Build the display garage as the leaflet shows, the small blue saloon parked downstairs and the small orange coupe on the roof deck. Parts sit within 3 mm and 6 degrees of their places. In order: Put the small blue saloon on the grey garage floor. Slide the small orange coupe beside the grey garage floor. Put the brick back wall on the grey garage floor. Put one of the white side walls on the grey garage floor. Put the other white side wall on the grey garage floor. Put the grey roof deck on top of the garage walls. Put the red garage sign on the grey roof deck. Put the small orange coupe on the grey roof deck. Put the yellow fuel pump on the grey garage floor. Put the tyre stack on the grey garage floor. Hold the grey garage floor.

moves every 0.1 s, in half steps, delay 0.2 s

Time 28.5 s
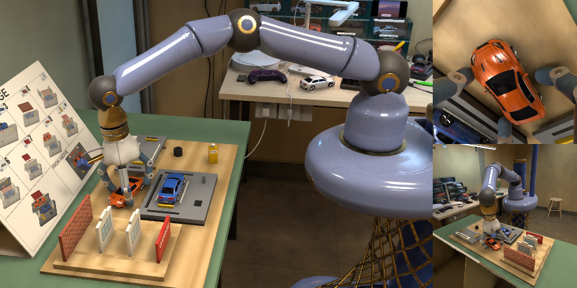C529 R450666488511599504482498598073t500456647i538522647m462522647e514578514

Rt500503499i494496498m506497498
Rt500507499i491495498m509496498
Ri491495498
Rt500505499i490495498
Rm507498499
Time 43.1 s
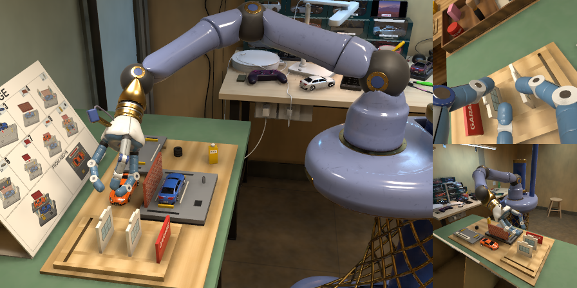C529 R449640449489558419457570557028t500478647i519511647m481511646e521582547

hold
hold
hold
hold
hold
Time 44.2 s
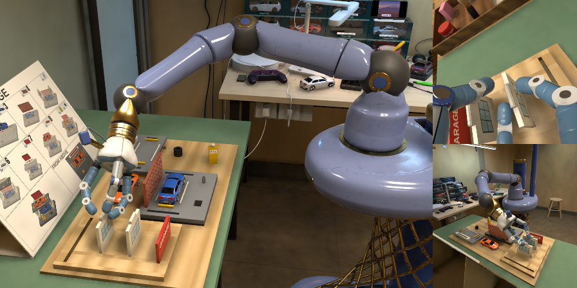C529 R446649444489558419458571556028t500478647i519511647m481511646e517588540

R500522500
hold
hold
hold
hold
Rt500503500i497498500m502499500
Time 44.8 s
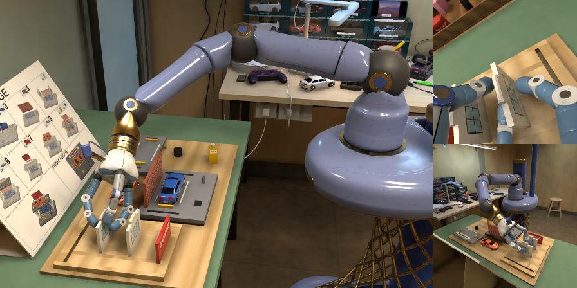C529 R446655444489558419458571556028t500478647i519511647m481511646e516593540

Rt500506500i495497500m504498500
hold
Rt500506500i495497500m504498500
Rt500506500i495497500m504497500
Rt500506500i495497500m504497500
Rt500506500i495497500m504497500
Rt500501499i499499499m504498500
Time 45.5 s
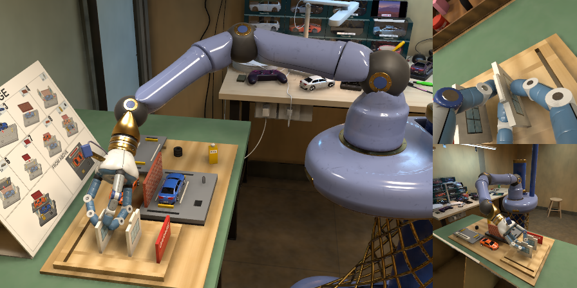C529 R446655444489558419458571556015t500486647i513508647m486509647e516593540

Rt500500499m505498500
Rm505498500
Rm505497500
Rm506497499
Rt500503499i494497497m505498497
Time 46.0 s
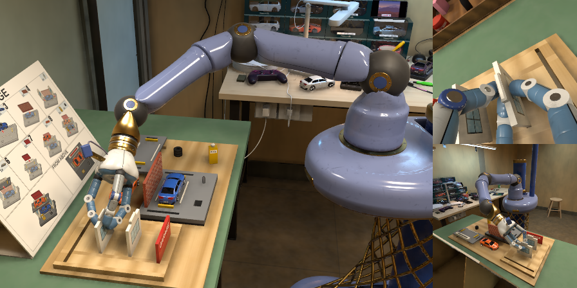C529 R446655444489558419458571556008t500489647i512507647m491505647e516593540

Rt500507497i489494495m509496494
Rt500510495i484491491m513494491
Rt500509495m513494491
Rt500509495m513495492
hold
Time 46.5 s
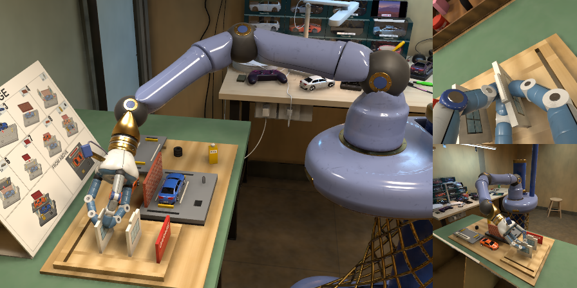C529 R446655444489558419458571556003t500491645i511506647m494502646e516593540

hold
R504478502500502500500
R507456502501508502500
R517452509501524502500i485491491
R526466517500540500500
R533478523500548500500
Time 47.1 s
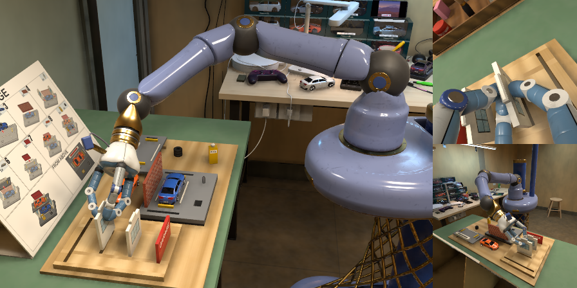C529 R447649444485558420460570558002t500491645i511506647m494502645e517588541

R536486523502550499500m512496493
R534492521503552500500
R533494523503552500500
R532496521503550500500e531408433
R532496518503550500500e530418418
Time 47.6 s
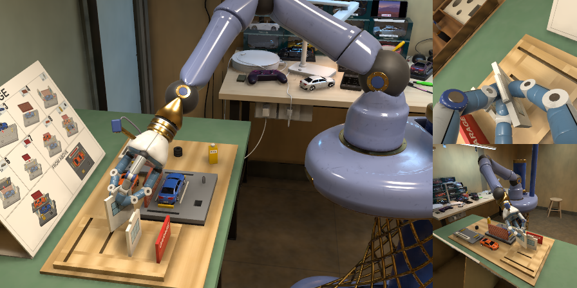C529 R454645450452559435489570571002t500492645i511506647m494502645e527565544

R532496518503552500500i485490491e528430412
R532498521503552500500e525444412
R530498519503552500500e522456414
R529498518503552500500e518470420
R531498517504552499500e513480426
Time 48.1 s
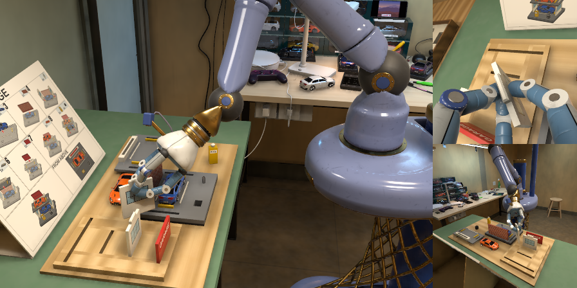C529 R462645457428559463522569569002t500492645i511506647m494502645e534546526

R530500515504552499500
R530504515504552499500
R528510513503550500500
R522520508503540500500
R514528505502526499500m512497494
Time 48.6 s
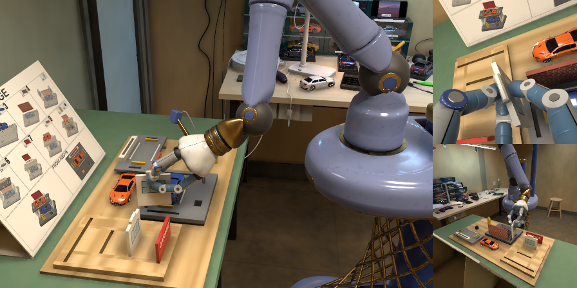C529 R469645464419559501550568553002t500492645i511506647m494502645e537541509

R506522501502514499500i485490490
hold
hold
hold
hold
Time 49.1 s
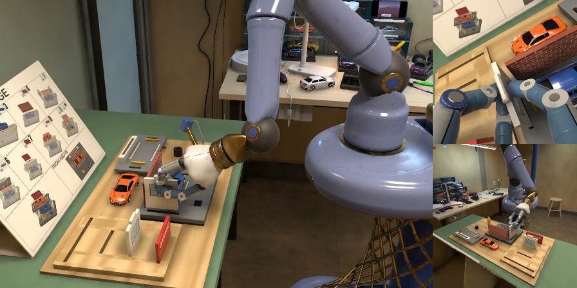C529 R472649466421559515559567545002t500492645i511506647m494502646e533546502

hold
R500504497502502499500
R500510497503506498500
R500514497503506498500
R499516498502504499500
R500518500
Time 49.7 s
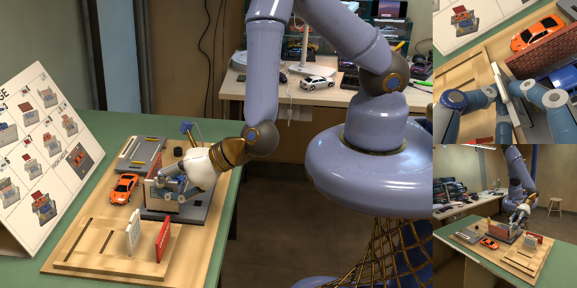C529 R472650465422560518561566544002t500492645i511506647m494502646e533547501

R500516500
R500510500
R500504500
hold
Rt500509495m511498494
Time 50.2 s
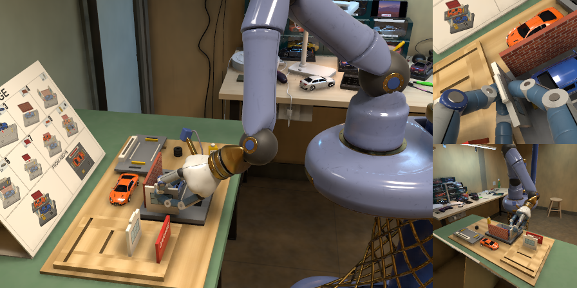C529 R472654465422560519561566544002t500491645i511506647m494502646e530550499

Rt500507496i488492493m508498496
Rt500502499i496497498m503499499
Rt500499500i501500500m499500500
Rt500499500i501501500m499501500
Rt500498500i501501500m498501500
Rt500498500i501501500m498502500
Rt500494500i504503499m494504500
Rt500491500i507504499m490507500
Rt500492501i505503500
Ri502501500m494505501
hold
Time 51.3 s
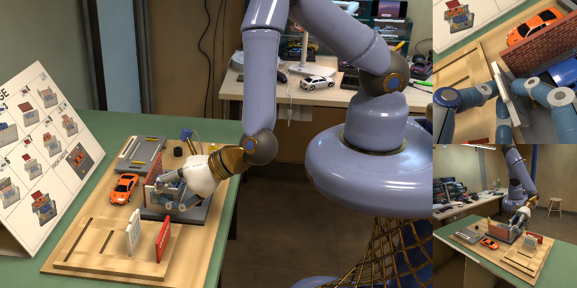C529 R472654465422560519561566544016t500484646i516509646m488505646e530550499

hold
R500476500t500498500i500501500m499501500
R500452500500498500500
R499436496502488499500t500499500
R494434489500474497500
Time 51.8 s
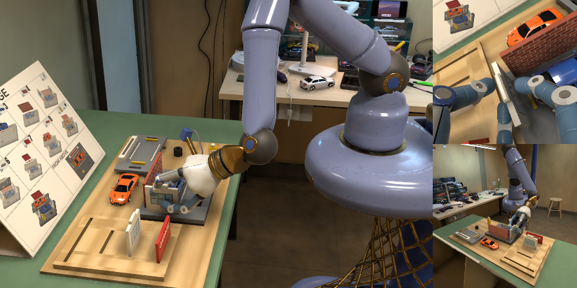C529 R472652465422560519561566544026t500479647i519510647m482510647e531549500

R489452483499462496500
R487476480498450497500
R486492475498444497500
R487498477499444496500e503498559
R487500477499444496500e494508563
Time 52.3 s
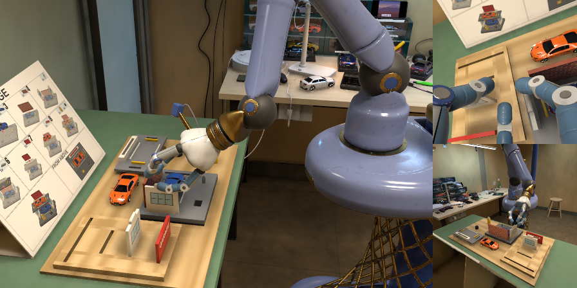C529 R470640461421561498549565558028t500478647i519511647m481511647e542537508

R484502477498442497500e487518568
R484504477498442497500
R483504478498442497500
R482504476498442497500
R482504476498442497500
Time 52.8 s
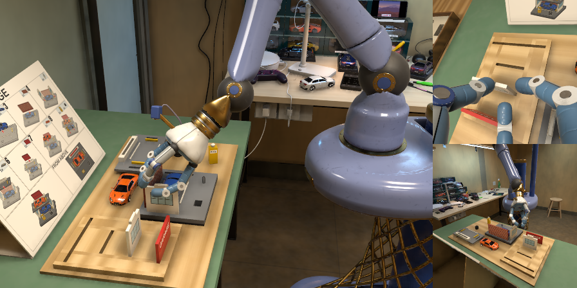C529 R467640454434564461517564575028t500478647i519511647m481511647e540539523

R483502475498442497500
R483502475496442495500
R482504476496444495500
R482504476498448497500
R485504481498458497500
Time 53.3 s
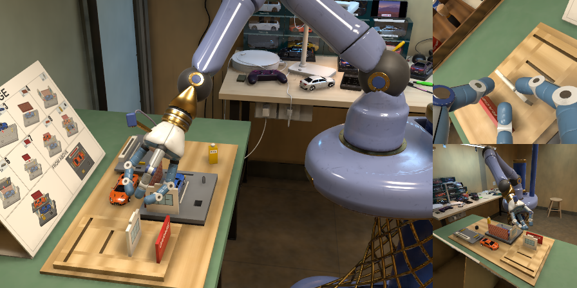C529 R464640446464565434480564574028t500478647i519511647m481511647e531554539

R490502487499470498500
R495500494499484498500
hold
hold
hold
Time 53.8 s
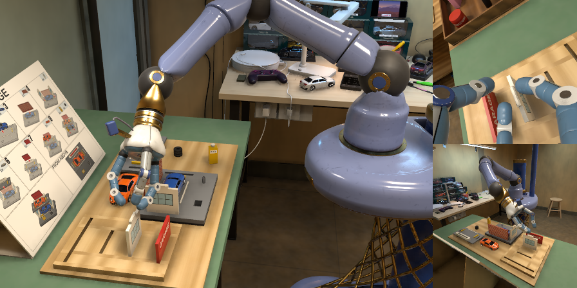C529 R461641442489565425458566563028t500478647i519511647m481511647e523567540

R499520498
R499542498498500501500
R499550498
R500546500
R500540500
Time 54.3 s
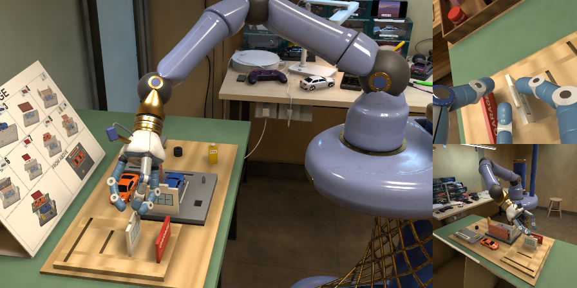C529 R461645441489565424458566562028t500478647i519511647m481511647e522570540

R500536500
R501524502
hold
hold
hold
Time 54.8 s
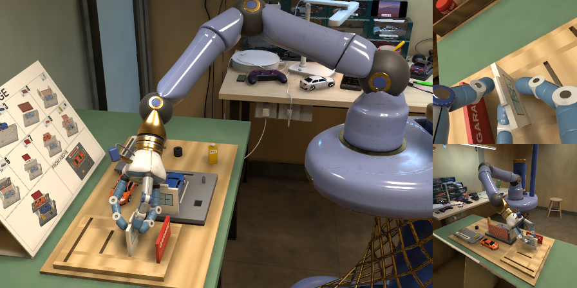C529 R461655441489564424458566562028t500478647i519511647m481511647e520577540

Rt500503500i498498500m502499500
Rt500505500i496497500m504498500
Rt500505500i496497500m504498500
Rt500505500i495497500m504498500
Rt500505500i495497500m504497500
Rt500505500i495497500m504497500
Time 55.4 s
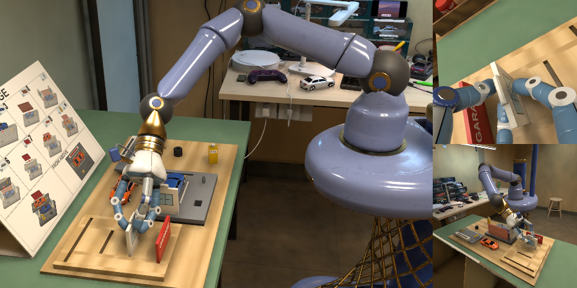C529 R461655441489564424458566562019t500483647i515509647m484509647e520577540

Rt500505500i495497500m505497500
Rt500503500i497498500m505498500
Rt500499500i499500499m505498500
Rm506497500
Rm506497499
Rt500504499i494497498m504498498
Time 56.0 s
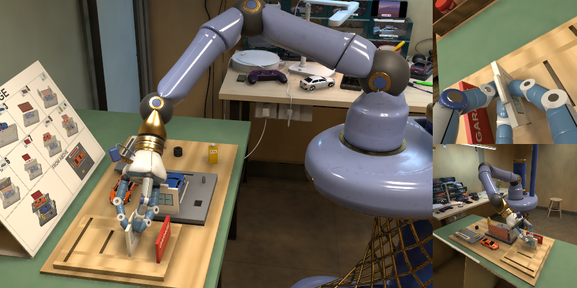C529 R461655441489564424458566562009t500488647i512507648m490505647e520577540

Rt500508497i489494495m508496494
Rt500511495i484491492m513494491
Rt500510495i484491491m514494491
Ri484490490m513495492
R500500500
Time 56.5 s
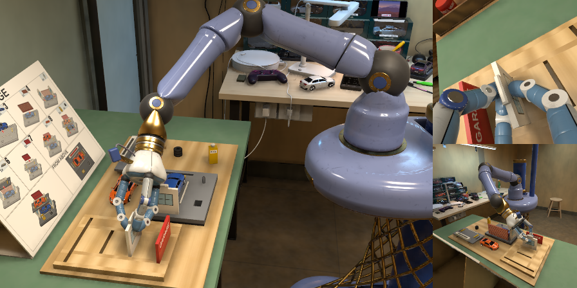C529 R461655441489564424458566562003t500490646i511507647m493501646e520577540

Rm513496493
hold
R500496500
R500474500
R501448502
R505420509500506500500e526444507
R506404521500514500500e542424515
R514410540500530500500e561408523
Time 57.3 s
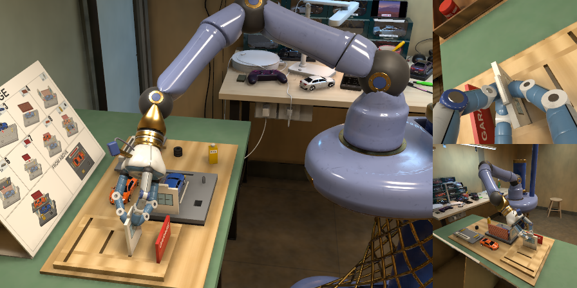C529 R461650441489564424458566562002t500491646i510506647m494501646e521573540

R521430560502542499500m512497493e577402526
R524452570502550499500
R524468573501552502500t500509495
R524478570501552502500m512498493
R524482570502552499500
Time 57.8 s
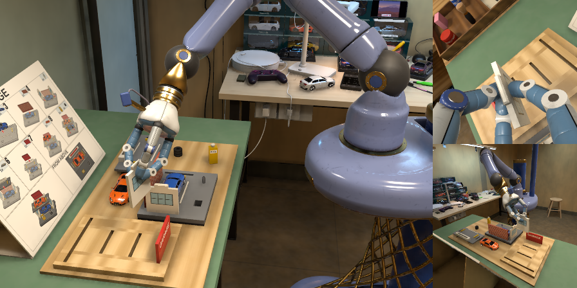C529 R464630453467565432479565573002t500491646i510506647m494501646e538550545

R524482570502552499500i484489490
R523482571503552500500m512498494
R523482571503552500500
R521484570503554500500
R521488570503554500500
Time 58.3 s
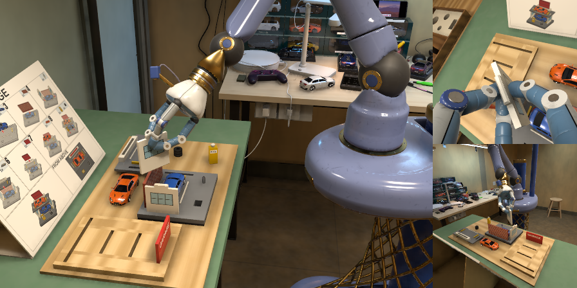C529 R470625475437565458518564574002t500491645i510507647m494502645e561529537

R520490568503552500500
R520498568500552500500
R520508568500552500500
R519534564503550500500
R516562556503544500500
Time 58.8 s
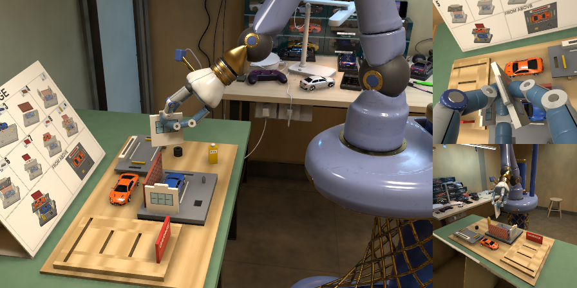C529 R475623493425565489547564560002t500491645i510507647m494502646e572522523

R510590535502528499500
R503604513502512499500
R500592500t500509495m511499495
R500566497
R503536498
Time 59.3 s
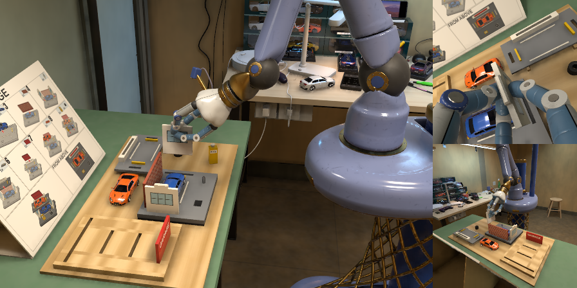C529 R478640505425565513563564544002t500491645i510507647m494502646e555530528

hold
hold
hold
R499502498502502499500
R499504498503506498500
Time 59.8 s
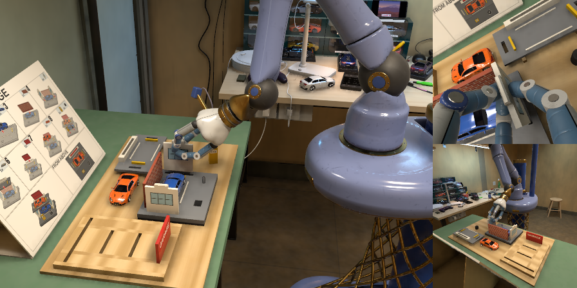C529 R478649505425565513563564544002t500492645i510507647m494502646e545537532

R499506498505506496500i484488489
R500508497506504498500
R500510500506504498500
R500514500
R500516500
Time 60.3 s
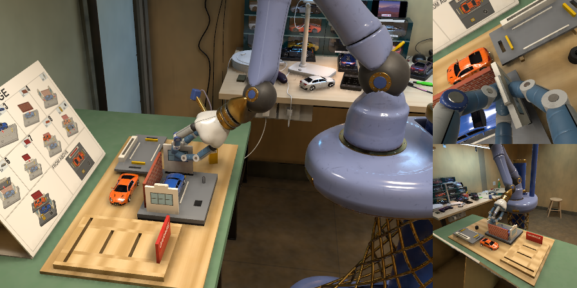C529 R478650505427566517566561544002t500492645i510507647m494502646e543538530

R500516500
hold
R500502500
hold
hold
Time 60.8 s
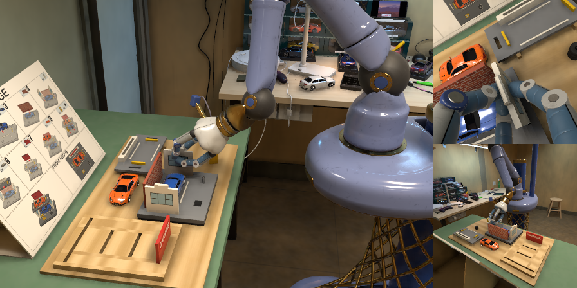C529 R478654505427566519567560544002t500492645i510507647m494502646e540541529

Rt500507496i488490492m508499497
Rt500503499i496497498m503500499
Rt500499500i501500500m499500500
Rt500499500i501501500m499501500
Rt500498500i501501500m498501500
Rt500498499i501501499m498502499
Rt500494500i504502499m493505500
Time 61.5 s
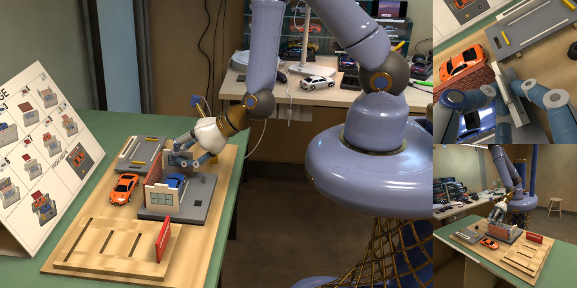C529 R478654505427566519567560544006t500490646i513508648m492502646e540541529

Rt500490500i507503499m490507500
Rt500492501i505502500
Rm495504501
hold
hold
